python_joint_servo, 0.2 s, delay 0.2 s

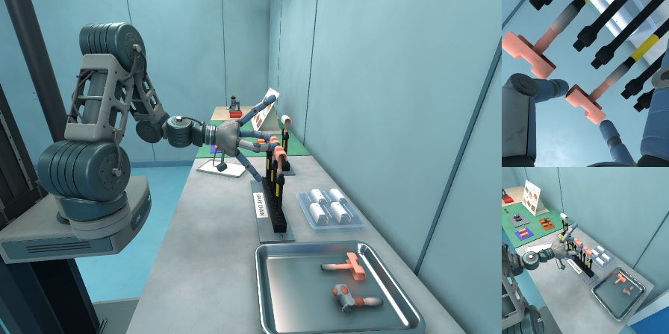R joints 55 -128 26 136 78 -11 -20, 557 70 224, 99 -5 -14, 5 100 0, 67, tips 0 -43 157, 124 0 138, 0 43 157, -124 0 138. Torso joints 535. Base. Camera 418 -592 435, 11 91 -40, 99 -12 0
arm.servo_j([0.962, -2.234, 0.455, 2.377, 1.358, -0.192, -0.345])
arm.gripper.move(0.067)
arm.move_thumb(0.000, -0.043, 0.157)
arm.move_index(0.124, 0.000, 0.138)
arm.move_middle(0.000, 0.043, 0.157)
arm.move_ring(-0.124, 0.000, 0.138)
torso.move(0.535)
base.move(0.000, 0.000, 0.000)

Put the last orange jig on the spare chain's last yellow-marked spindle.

arm.servo_j([0.970, -2.277, 0.448, 2.392, 1.372, -0.161, -0.330])
arm.gripper.move(0.070)
arm.move_thumb(0.000, -0.045, 0.158)
arm.move_middle(0.000, 0.045, 0.157)
